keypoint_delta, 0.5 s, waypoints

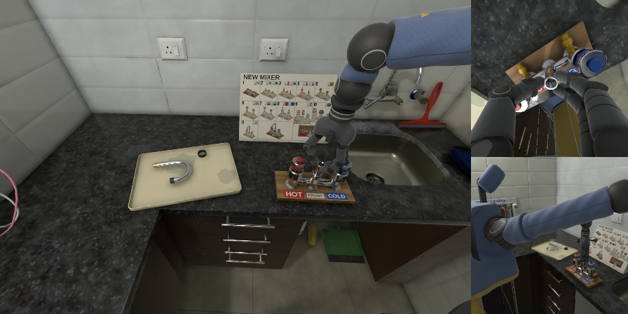R 283 484 471, 0 100 0, 79 0 -61, 16, tips 0 -20 176, 15 18 178, -15 18 178. Base. Head -6 44. Camera 619, 0 70 72, 100 0 0

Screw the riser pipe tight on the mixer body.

R502501501530499502471499502t500511496i500490497m500490497 B500500500 E505501
